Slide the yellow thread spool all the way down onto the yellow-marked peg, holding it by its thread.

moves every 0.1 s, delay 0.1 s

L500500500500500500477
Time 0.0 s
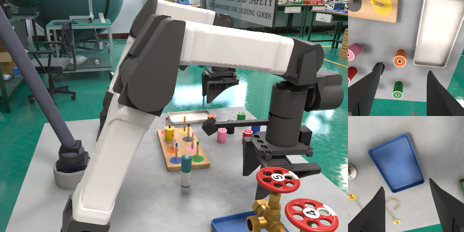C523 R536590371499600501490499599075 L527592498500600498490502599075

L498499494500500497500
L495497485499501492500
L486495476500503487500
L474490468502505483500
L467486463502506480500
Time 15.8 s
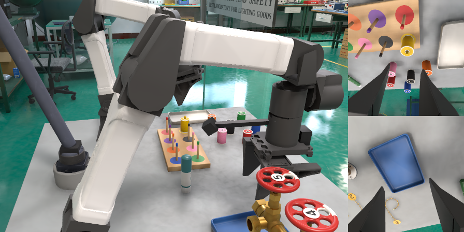C523 R536590371499600501490498599075 L505587480531595495517500599052

hold
hold
hold
hold
hold
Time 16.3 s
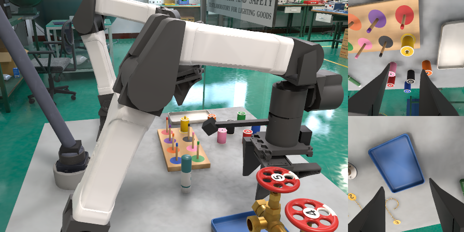C523 R536590371499600501490498599075 L505587480531595495517500599052

done
